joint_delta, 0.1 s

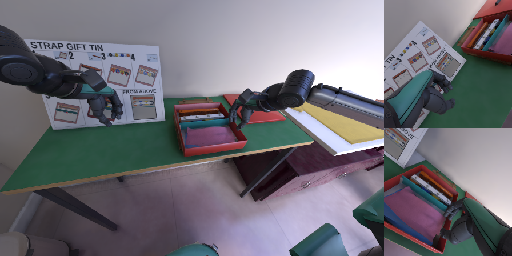R joints 94 100 -75 135 67 -65 49, 455 -348 92, 2 0 -100, 99 -14 2, 29, tips 15 25 125, 24 69 126, 6 69 125, -10 40 66, -22 39 60. L joints 108 45 -83 110 73 -67 38, 549 58 124, 0 0 -100, -86 51 0, 20, tips 15 -29 125, 24 -64 125, 6 -65 125, -10 -40 66, -21 -39 59. Torso joints 151. Base. Head -22 30. Camera 192 -34 393, 65 -33 -69, -37 -93 9

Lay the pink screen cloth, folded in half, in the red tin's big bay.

R496490509422534521427502t500499500i500501500m500501500r500500500l500500499 L500499500499500500500499t500501500i500500499m501501500r500500500l500499500 B500500500
